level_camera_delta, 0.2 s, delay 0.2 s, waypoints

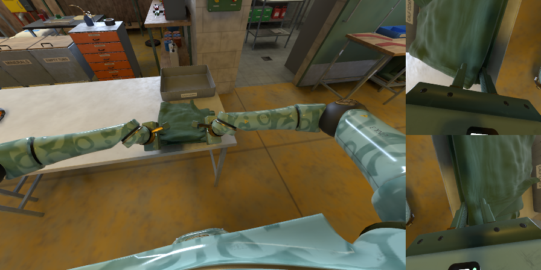R 0 502 395, -38 83 42, -15 -50 85, 30. L -181 501 372, 21 83 52, 15 50 -85, 30. Base. Head -10 52. Camera 556, 0 79 62, 100 0 0

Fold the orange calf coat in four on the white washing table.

R502498493500501500500 L501498492499500499500 B500500500
